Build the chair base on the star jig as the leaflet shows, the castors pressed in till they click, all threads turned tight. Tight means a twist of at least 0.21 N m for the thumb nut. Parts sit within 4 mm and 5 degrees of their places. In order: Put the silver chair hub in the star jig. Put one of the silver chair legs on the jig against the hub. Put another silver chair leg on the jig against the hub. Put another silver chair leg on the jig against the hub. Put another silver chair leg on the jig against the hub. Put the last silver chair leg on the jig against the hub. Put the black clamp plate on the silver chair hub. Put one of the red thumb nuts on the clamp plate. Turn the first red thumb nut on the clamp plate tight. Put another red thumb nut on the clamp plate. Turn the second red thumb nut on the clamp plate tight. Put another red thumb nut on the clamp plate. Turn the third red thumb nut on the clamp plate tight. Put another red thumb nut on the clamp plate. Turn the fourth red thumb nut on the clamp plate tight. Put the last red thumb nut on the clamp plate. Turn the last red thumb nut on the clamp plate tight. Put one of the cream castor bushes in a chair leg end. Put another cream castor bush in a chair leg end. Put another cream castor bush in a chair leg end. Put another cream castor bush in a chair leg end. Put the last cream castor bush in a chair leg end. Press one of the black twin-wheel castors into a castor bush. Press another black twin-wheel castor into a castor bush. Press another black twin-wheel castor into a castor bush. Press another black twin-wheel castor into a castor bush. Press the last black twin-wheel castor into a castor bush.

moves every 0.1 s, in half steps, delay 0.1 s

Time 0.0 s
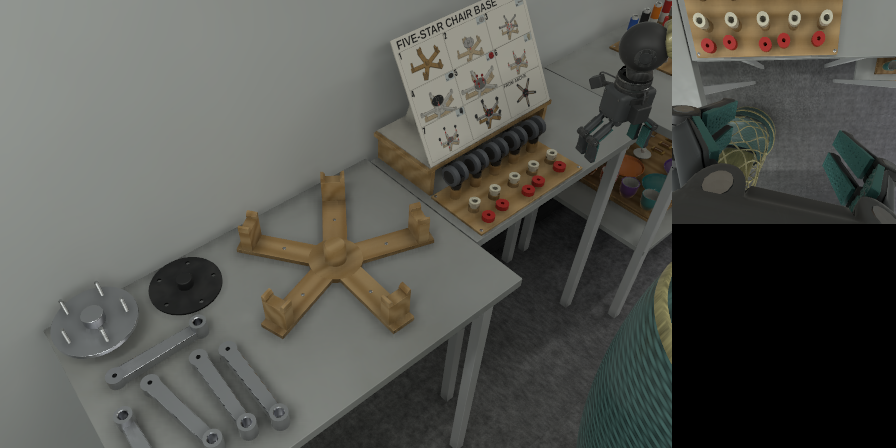C545 R633708503500600499594500533112e737606462

hold
B500500502
B500500508
B500500517
R498500500 B501500525
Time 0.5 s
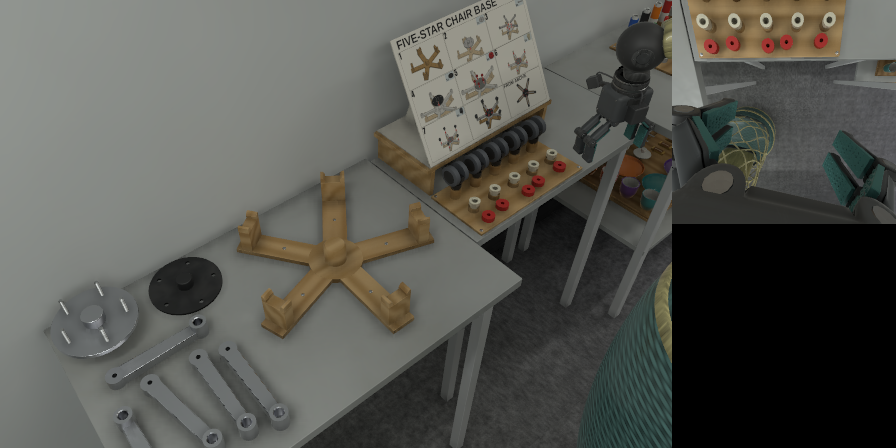C545 R631708503500600499594500534112e736606463

R496500500 B501500533
B501500541
B501500548
B501500555
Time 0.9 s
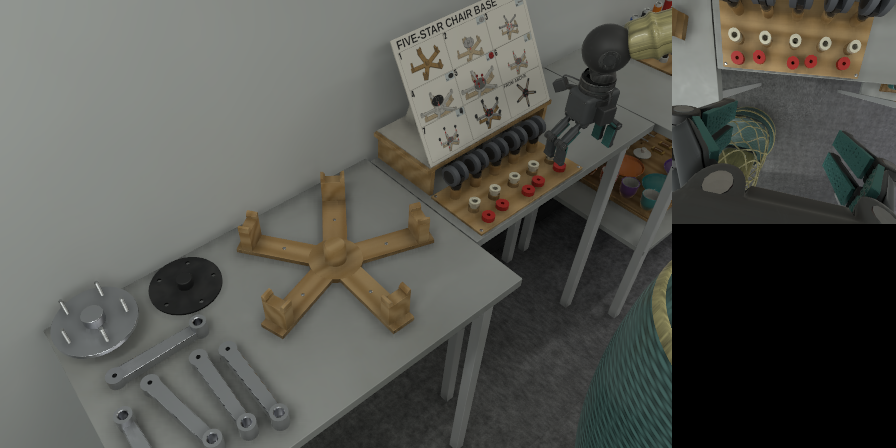C545 R613708503500600499590500544112e724606473

R498500500 B502500560
B502500566
R496500500 B502500570
B502500575
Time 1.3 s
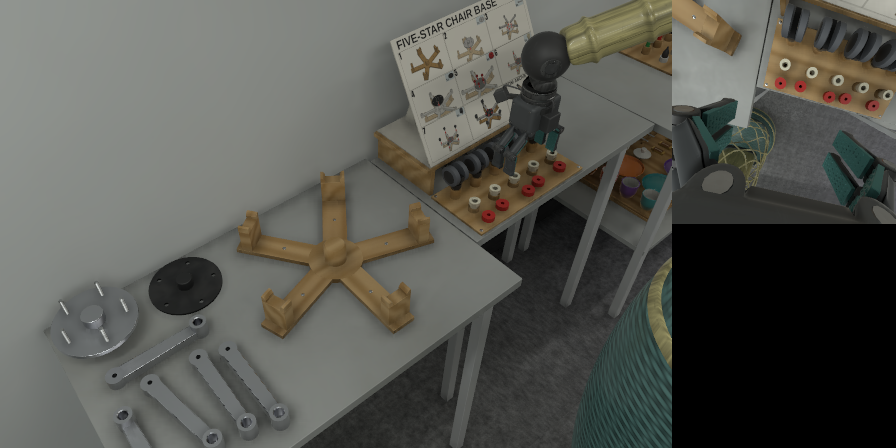C545 R584708497500600499580500560112e700606489

B502500578
B502500580
B502500581
B502500583
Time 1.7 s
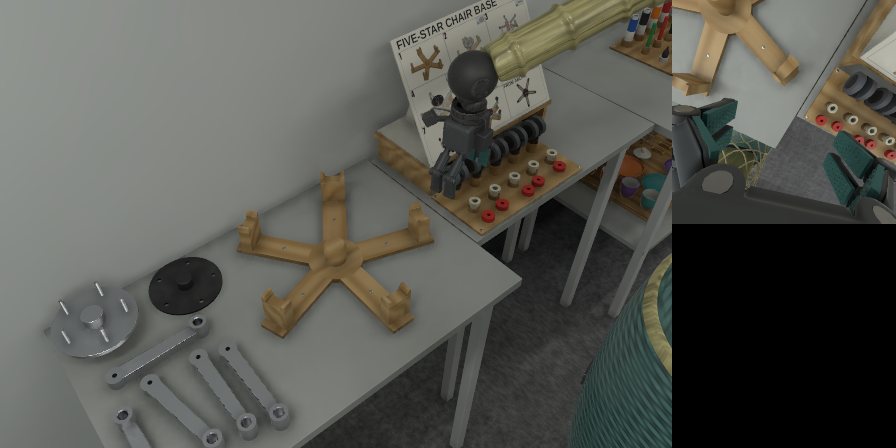C545 R545708480501600500560500580112e654606504

B502500582
B502500580
R500498498 B502500579
B502500575
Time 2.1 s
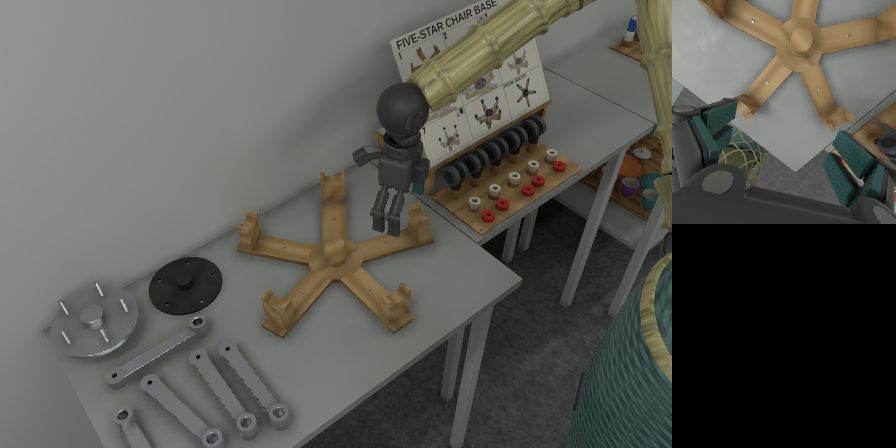C545 R518708459501600500542500591112e624606506

B502500572
B502500568
B502500563
R502500500 B502500556
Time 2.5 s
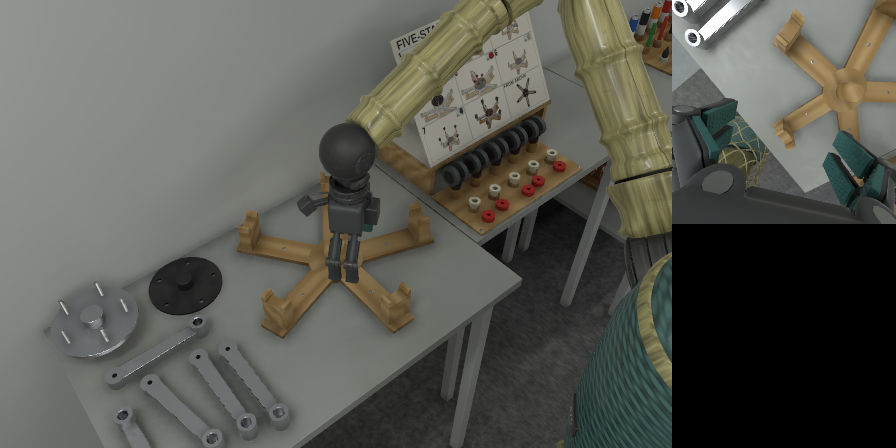C545 R494708430501600500519500598112e582606500

B501500550
B501500543
B501500535
B501500527
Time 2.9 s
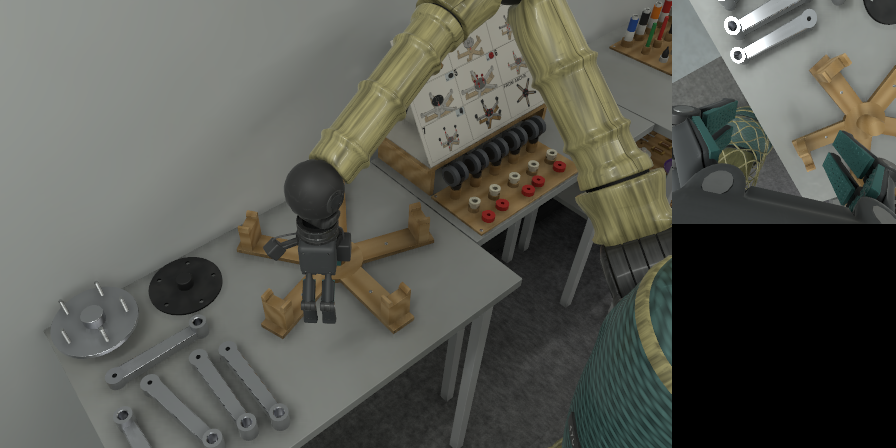C545 R485708413501600500507500600112e566606494

R502500502 B501500519
B500500511
R502498502
hold
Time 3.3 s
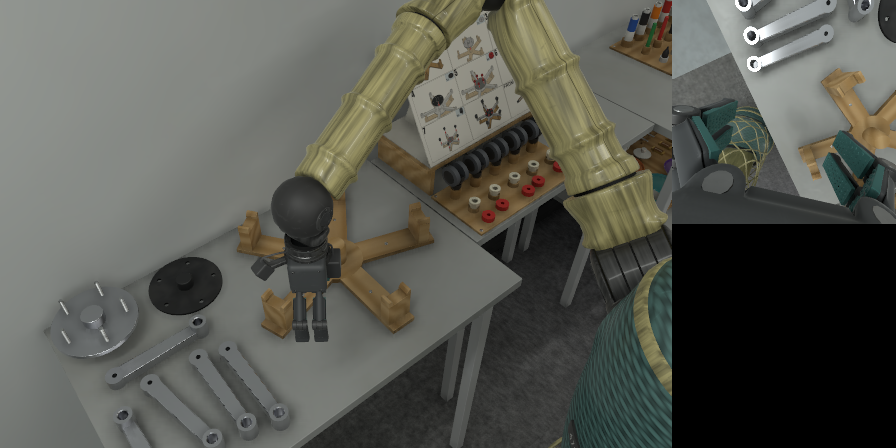C545 R482708407501600500502500600112e557606490

hold
hold
hold
hold
R465500506500500500460
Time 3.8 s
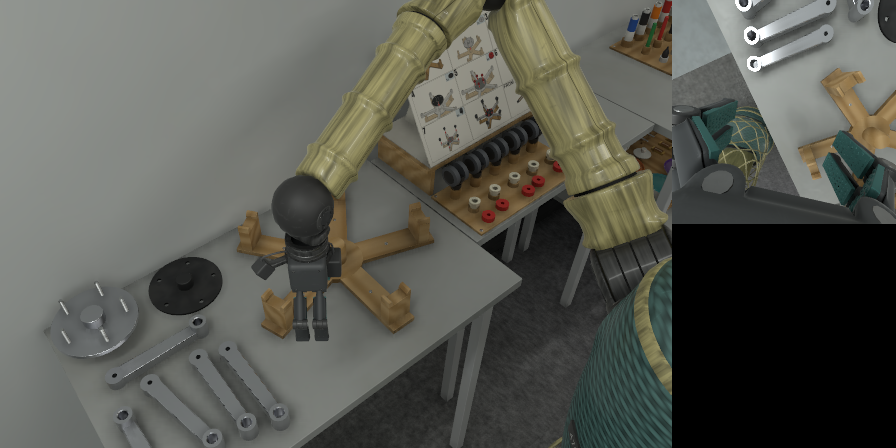C545 R482708407501600500502500600112e557606490

R428500514500500500460e465510486
R401500519500500500460e452516482
R387500523500500500460e443518475
R382498524500500500480e439520471
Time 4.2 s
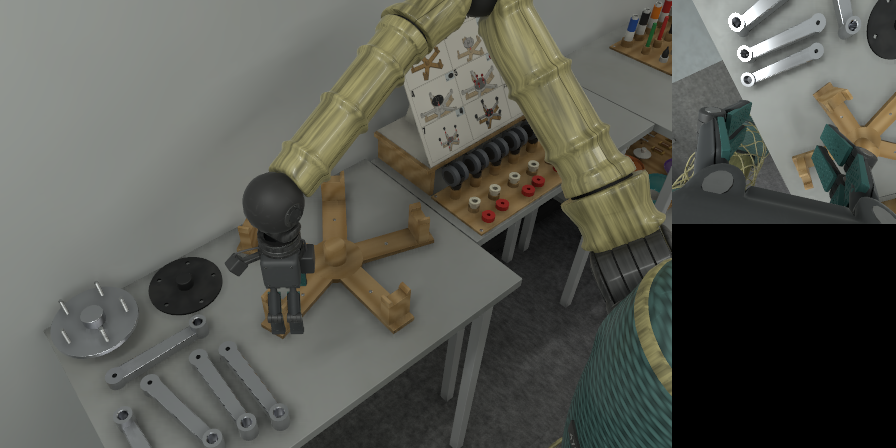C545 R469708410501600500502500600075e550608488

R380500524e437522468
R380500524e438524466
R380500524e436526464
R378498524502500504500e436530462
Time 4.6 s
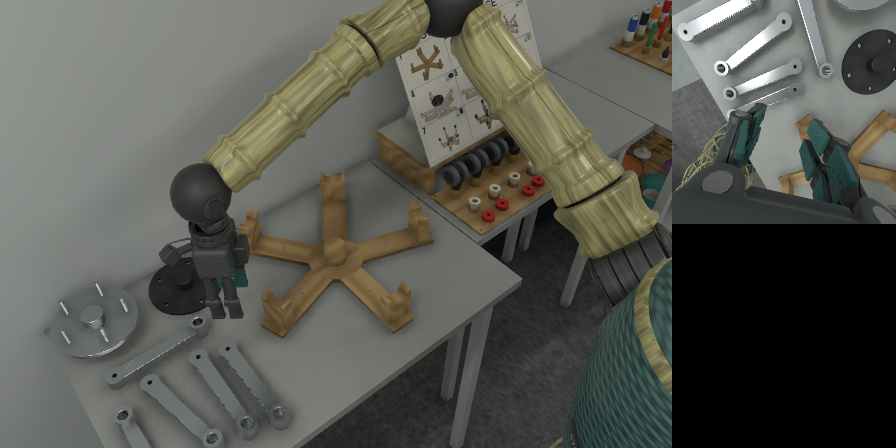C545 R443708415502600499502500600056e536613481

R378498524e434532458
R380500524e433536454
R380500524e431540450
R378500524e428548443
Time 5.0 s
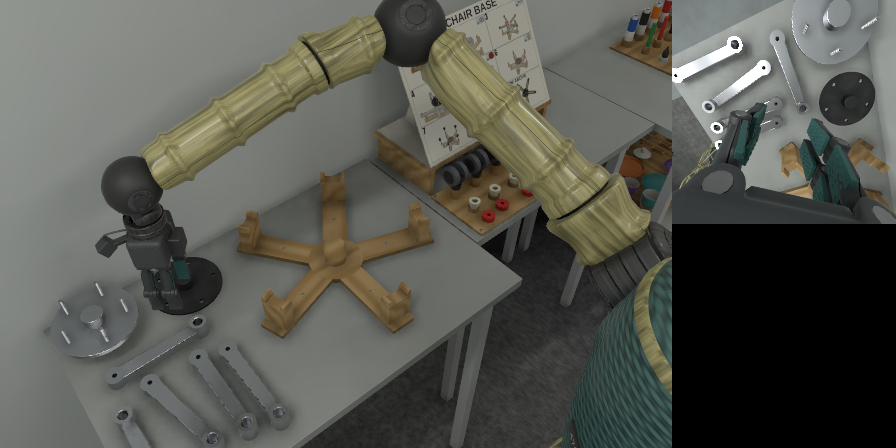C545 R417708421501600500502500600056e521621472

R381502522e429554437
R385508523e428562431
R391518521e430570429
R411538518e439574440
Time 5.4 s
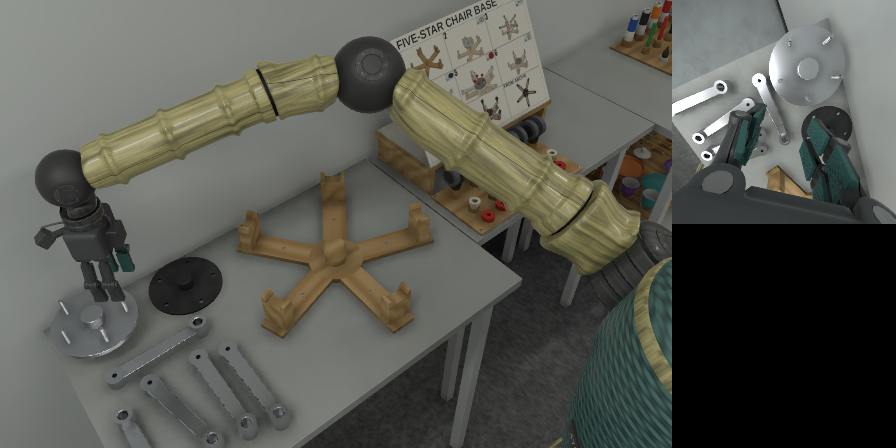C545 R391708426501600500502500600056e505633458

R434558512
R461570507
R480570502
R494558499
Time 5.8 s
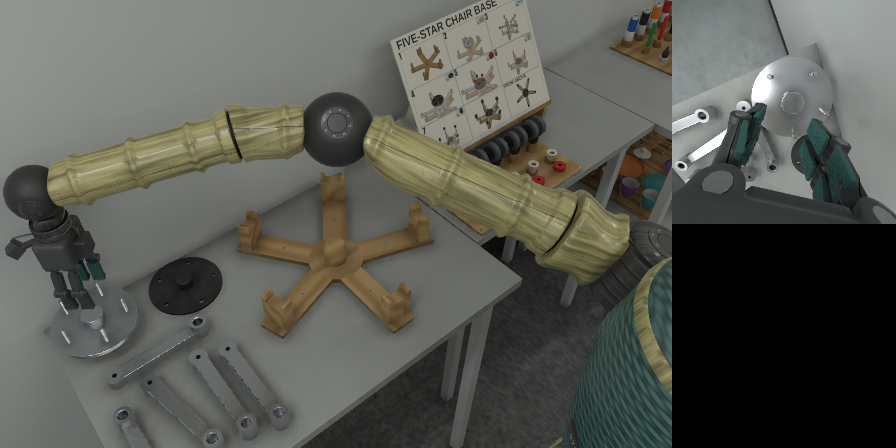C545 R376720430501600500502500600056e494649447

R498542496
R500520500
R502506500
hold
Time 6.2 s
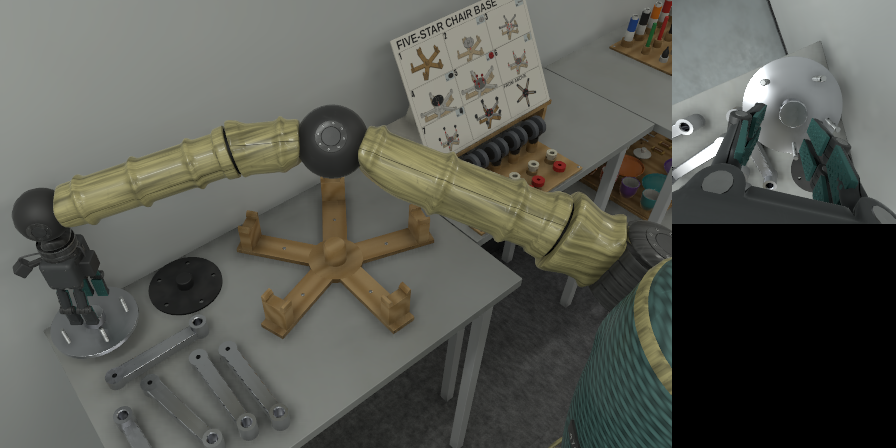C545 R375730429500600500502500600056e492653447

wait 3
R500498498
hold
hold
R500498498
hold
hold
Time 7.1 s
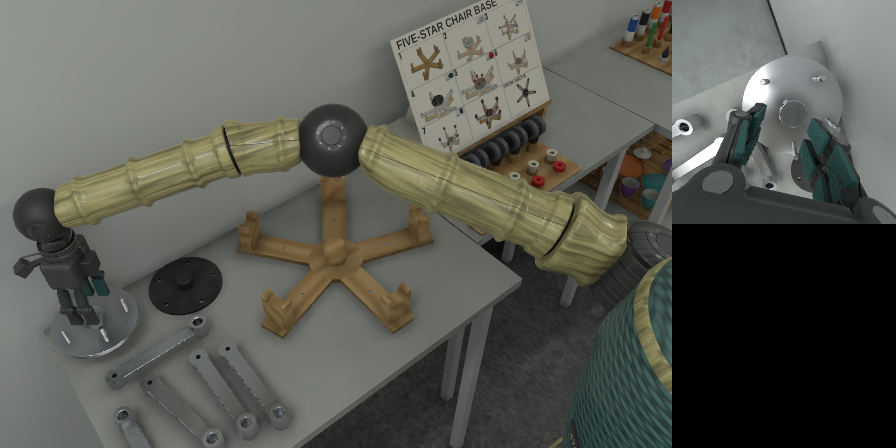C545 R375729429500600500502500600056e492652447

R491514509
R482530516
R482542512
R491540507
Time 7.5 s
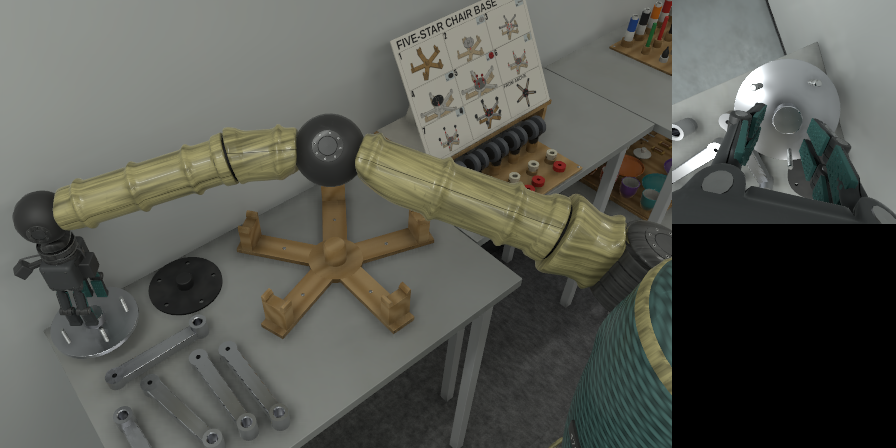C545 R372734431500600500502500600056e491656445

R498536504
R500528500e497520508
R500518498e501512508
hold
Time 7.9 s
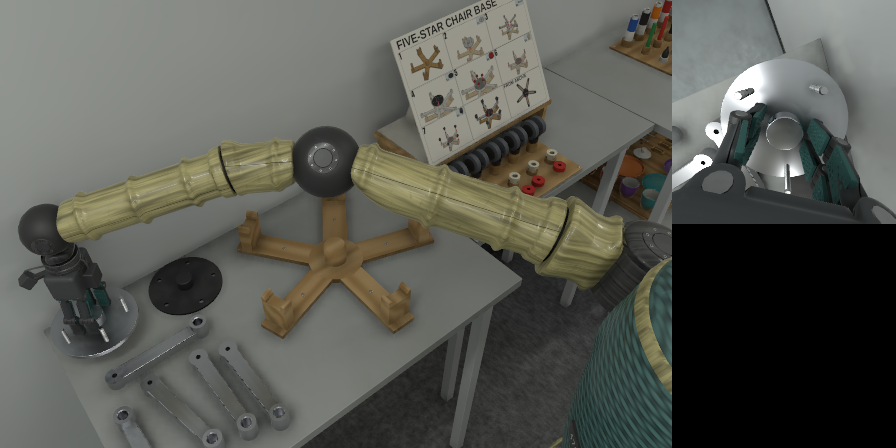C545 R372741432500600500502500600056e489662445

hold
R500496498500500500477
hold
hold
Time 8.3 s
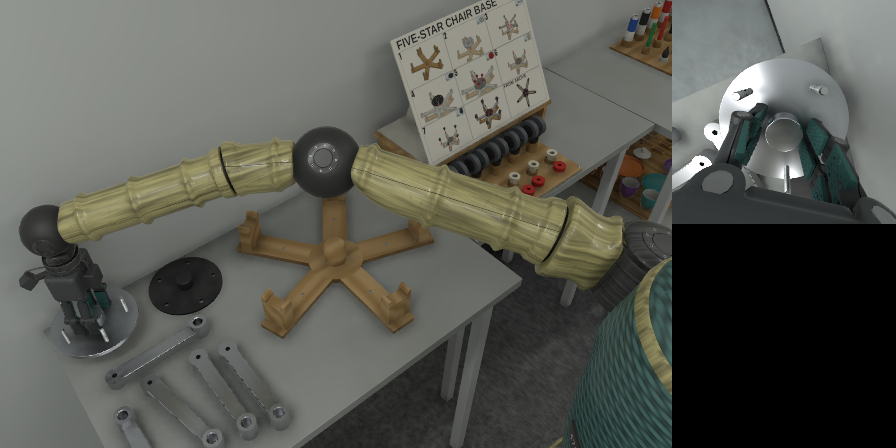C545 R371741432500600500502500600046e489662445

hold
hold
hold
R502476500
R502450500
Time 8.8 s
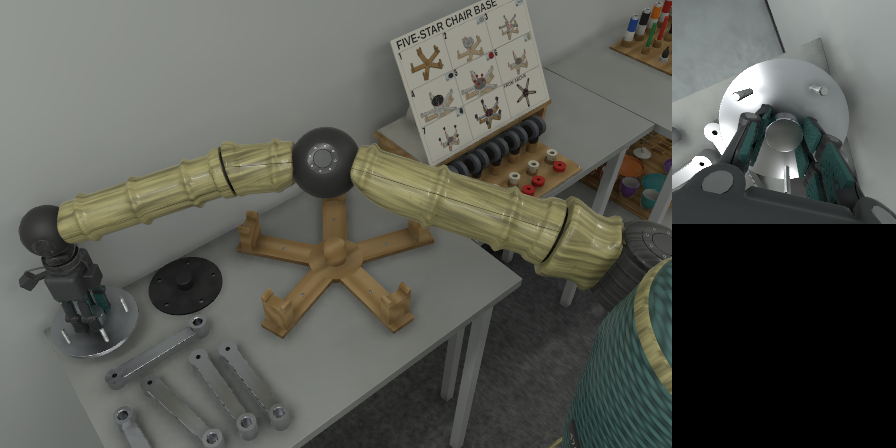C545 R371741432500600500502500600042e489662445

R504420498
R512400499
R535394510
R564406524e556416571
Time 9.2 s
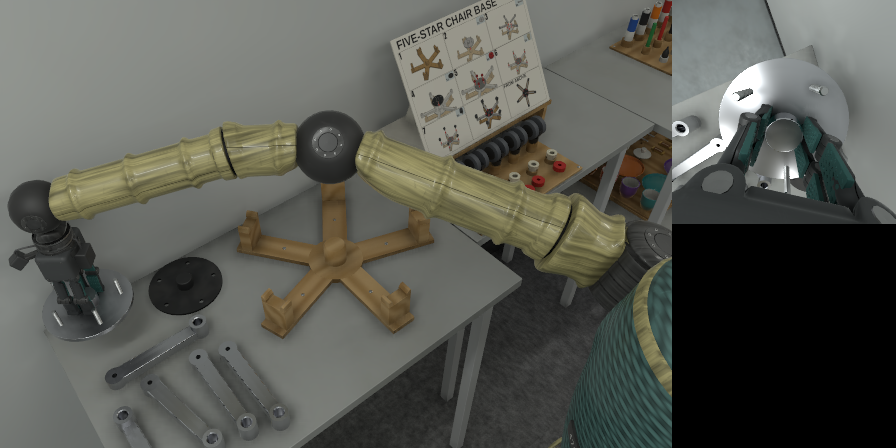C545 R373725433500600500502500600042e491654445

R590436537
R606466541
R614486540
R614492540e589458597
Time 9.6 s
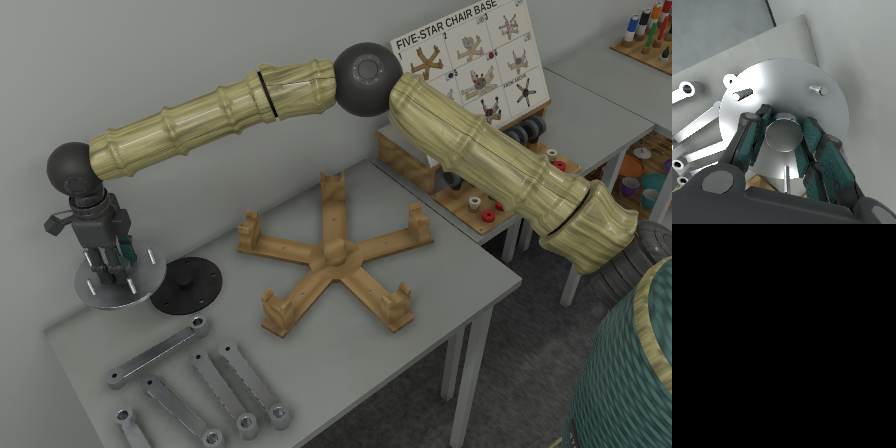C545 R393715441499600500502500600042e507636464

R615492546
R617494546
R618494544e595480584
R616494542e595490582
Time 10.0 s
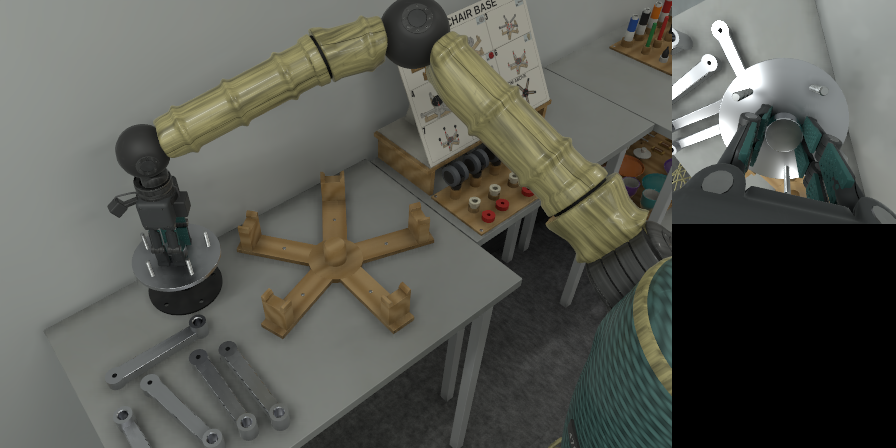C545 R421714452499600500502500600042e532627489

R616494542e598496576
R616494542e600502572
R616494542
R616494544
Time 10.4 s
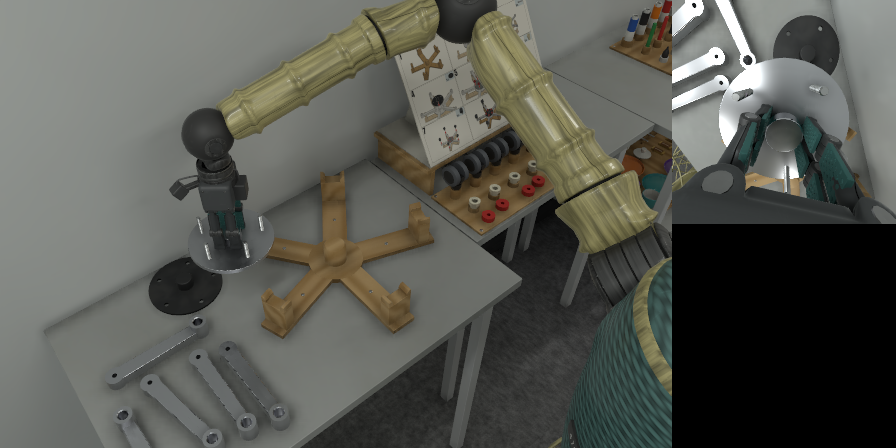C545 R443714460499600500502500600042e549626502

R616496542e608532571
R614496542
R610496541
R606496539e606570561
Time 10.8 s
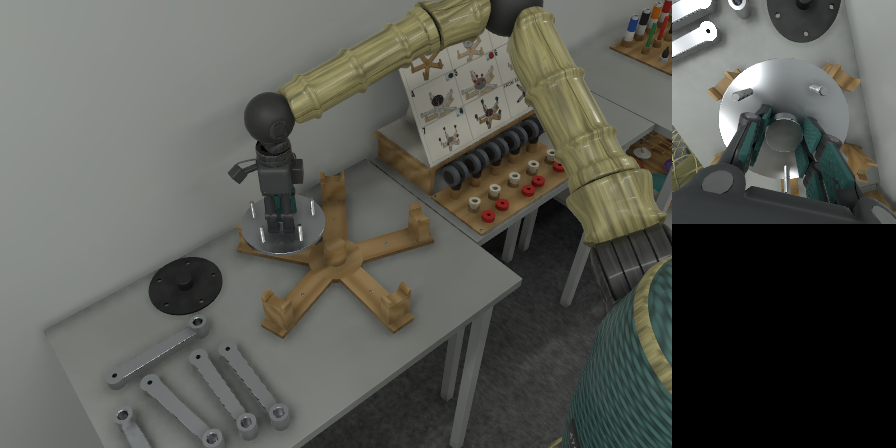C545 R468714470499600500502500600042e573633517

R595508533
R581524530
R552534518e548590536
R525536507e517578524
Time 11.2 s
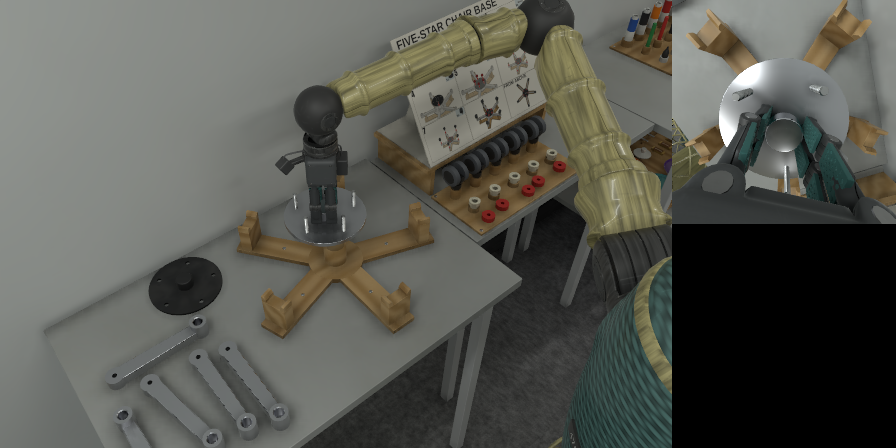C545 R487718477499600500502500600042e593650529

R508524501e501542510
Re498510502
hold
hold
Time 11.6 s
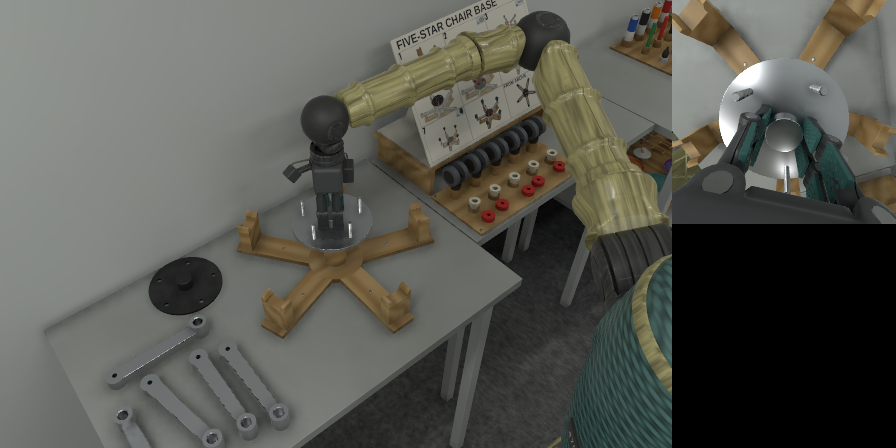C545 R488723478500600500502500600042e595661532

hold
hold
hold
R500496500
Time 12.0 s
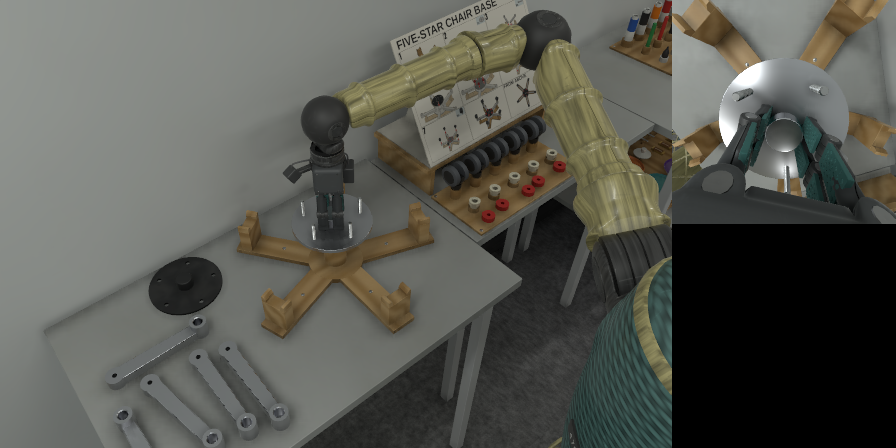C545 R488723477500600500502500600042e595661532

hold
hold
hold
R505498495500500502500
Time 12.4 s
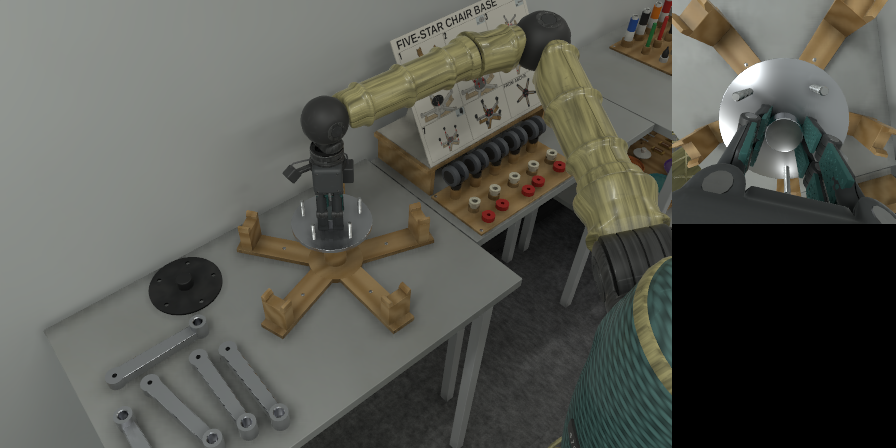C545 R488723478500600500502500600042e595661532

R507504495e509534509
R506508497500500502500e507536509
R502510498e503526506
R500512498e500522504
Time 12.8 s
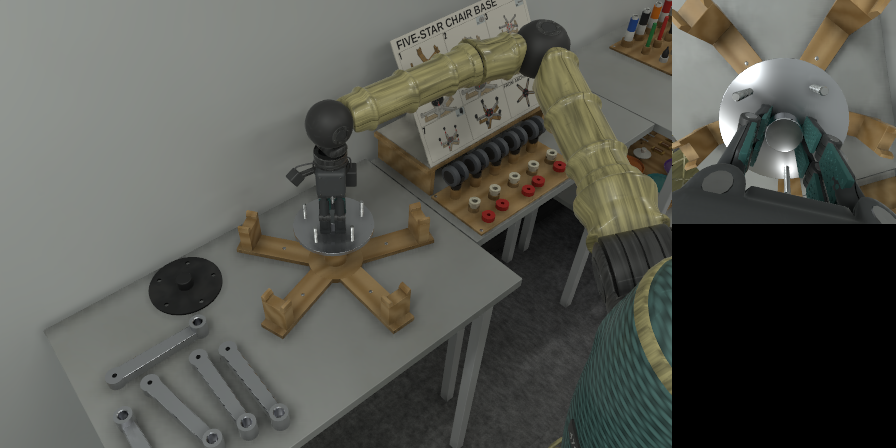C545 R489726477499600499502501600042e596667534

R500514496e496516502
R500508496
hold
hold
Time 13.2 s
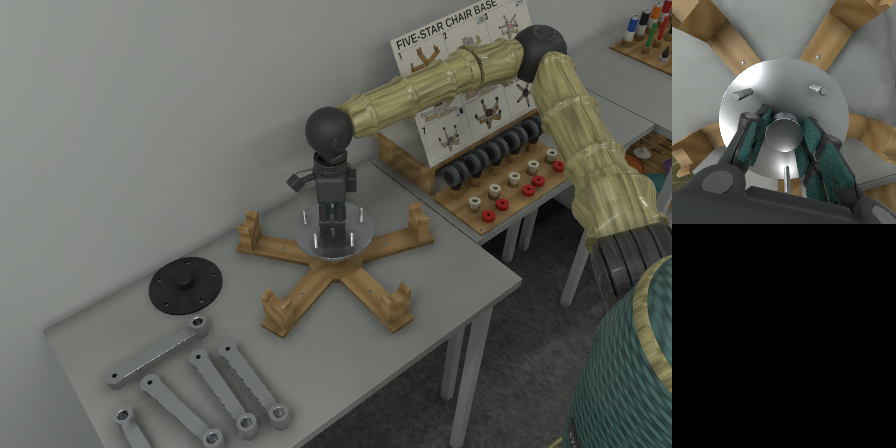C545 R489729477499600500502500600042e596669534

hold
R500510498e500516502
R500528498e500528504
R500534498e498534504
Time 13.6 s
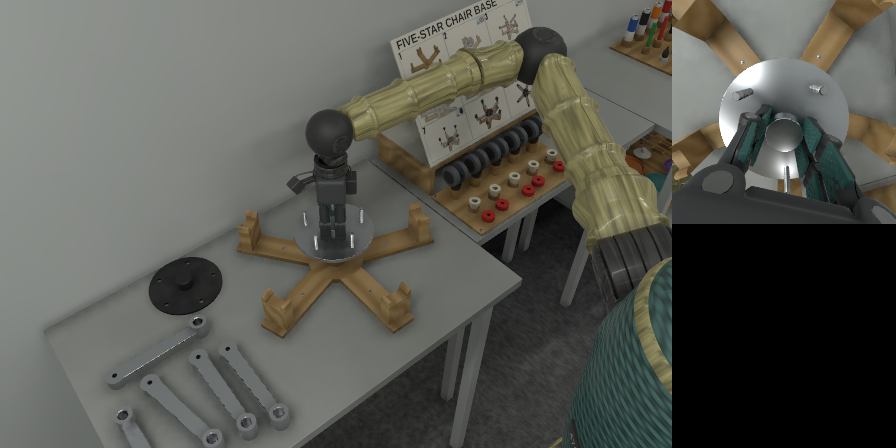C545 R489731477499600500502500600042e596670534

R502526496e502528504
R502518496
R500510496
R500502496
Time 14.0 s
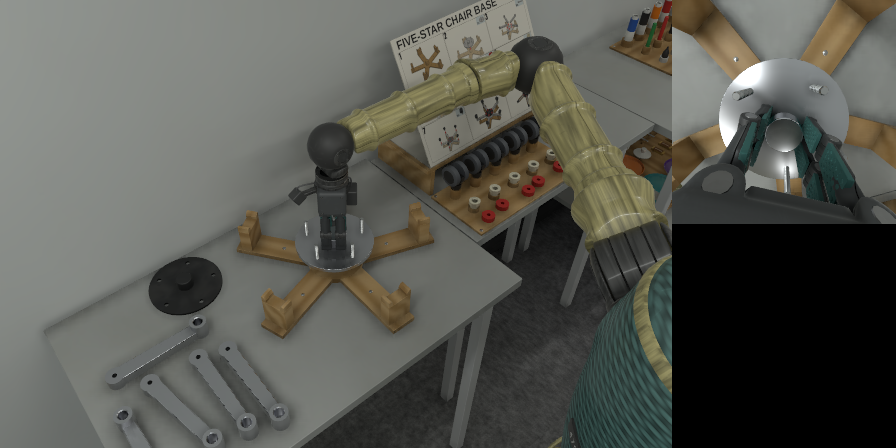C545 R489738477499600499502501600042e595676535

hold
hold
R502502498500500500514
hold
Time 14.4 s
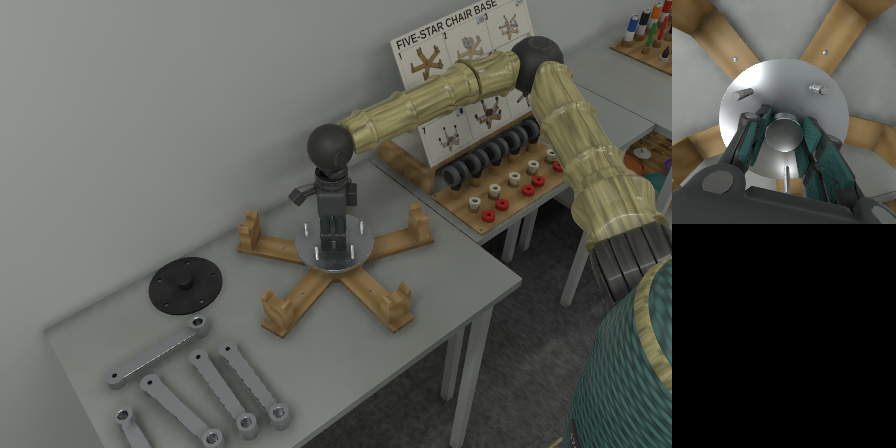C545 R489738477499600500502500600042e595676535

hold
R500500498
hold
hold
R500476498
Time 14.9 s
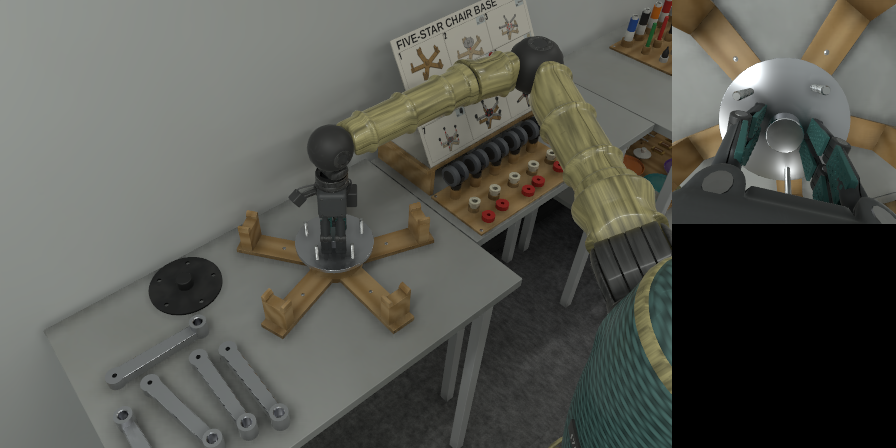C545 R489738477499600500502500600056e595676535

R500450498500500500485
R497434492500494500500
R488430478500482500500
R470450450502456500500
